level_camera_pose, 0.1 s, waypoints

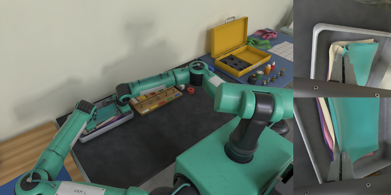R -156 852 860, -23 93 30, -55 -37 75, 2. L -311 852 746, -21 93 31, -55 -38 74, 2. Base. Camera 1748, 0 65 76, 100 0 0
R461713465477593530445463575002 L422713436479593531445462574002 B500500500

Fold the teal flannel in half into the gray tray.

R462714464478593529445463575000 L423714435478593530445463575000 B500501500
